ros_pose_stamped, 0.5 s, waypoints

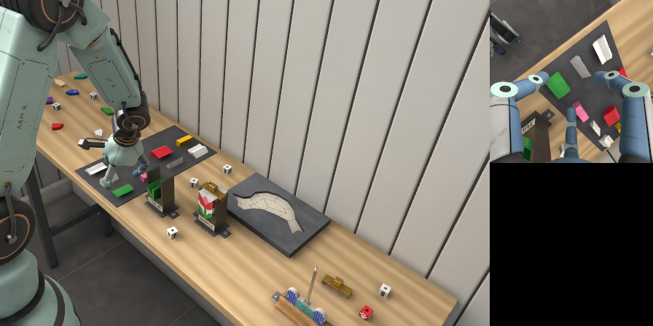R 335 173 65, 2 37 -93, 89 41 19, 74, tips 0 -45 147, 39 22 147, -39 22 147. Base. Camera -158 -640 820, 62 50 -61, 67 -74 8
pose: {position: {x: 0.3355, y: 0.1726, z: 0.0645}, orientation: {x: -0.516, y: -0.835, z: -0.167, w: 0.090}}
gripper: {position: 0.0741}
thumb: {thumb_x: 0.0000, thumb_y: -0.0453, thumb_z: 0.1467}
index: {index_x: 0.0392, index_y: 0.0223, index_z: 0.1465}
middle: {middle_x: -0.0388, middle_y: 0.0223, middle_z: 0.1467}
base: {forward: 0.0000, left: 0.0000, turn_left: 0.000}

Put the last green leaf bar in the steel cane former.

pose: {position: {x: 0.3358, y: 0.1726, z: 0.0253}, orientation: {x: -0.516, y: -0.835, z: -0.167, w: 0.090}}
gripper: {position: 0.0740}
thumb: {thumb_x: 0.0000, thumb_y: -0.0459, thumb_z: 0.1467}
index: {index_x: 0.0391, index_y: 0.0222, index_z: 0.1466}
middle: {middle_x: -0.0385, middle_y: 0.0221, middle_z: 0.1466}
base: {forward: 0.0000, left: -0.0001, turn_left: 0.000}
